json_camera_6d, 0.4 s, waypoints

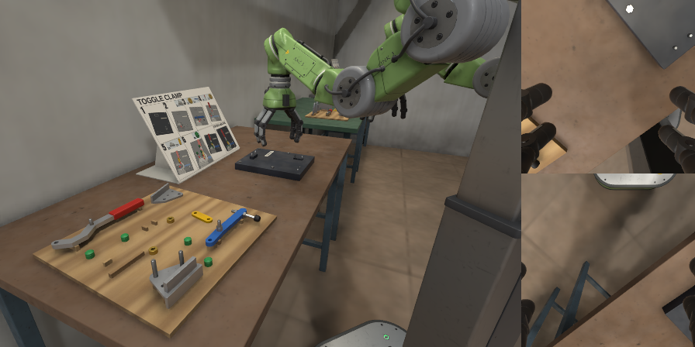R 413 -195 937, -2 92 39, -90 15 -40, 126, tips 18 -74 147, 18 74 147, -18 74 147, -18 -74 147. L 53 -107 846, -1 92 39, 93 -14 35, 94, tips 18 57 147, 18 -53 147, -18 -53 147, -18 53 147. Base. Camera 391, 1 -92 -39
{"right": {"position": [0.413, -0.195, 0.937], "rotation": [0.428, 0.360, -0.829, -0.903, 0.152, -0.401], "gripper": 0.126, "thumb": [0.018, -0.074, 0.147], "index": [0.018, 0.074, 0.147], "middle": [-0.018, 0.074, 0.147], "ring": [-0.018, -0.074, 0.147]}, "left": {"position": [0.053, -0.107, 0.846], "rotation": [-0.374, -0.363, 0.853, 0.927, -0.138, 0.348], "gripper": 0.094, "thumb": [0.018, 0.057, 0.147], "index": [0.018, -0.053, 0.147], "middle": [-0.018, -0.053, 0.147], "ring": [-0.018, 0.053, 0.147]}, "base": [0.000, 0.000, 0.000]}

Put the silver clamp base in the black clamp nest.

{"right": {"position": [0.413, -0.195, 0.937], "rotation": [0.420, 0.359, -0.833, -0.907, 0.151, -0.393], "gripper": 0.126, "thumb": [0.018, -0.074, 0.147], "index": [0.018, 0.074, 0.147], "middle": [-0.018, 0.074, 0.147], "ring": [-0.018, -0.074, 0.147]}, "left": {"position": [0.057, -0.108, 0.849], "rotation": [-0.380, -0.361, 0.852, 0.925, -0.138, 0.354], "gripper": 0.066, "thumb": [0.018, 0.045, 0.147], "index": [0.018, -0.035, 0.147], "middle": [-0.018, -0.035, 0.147], "ring": [-0.018, 0.035, 0.147]}, "base": [0.000, 0.000, 0.000]}
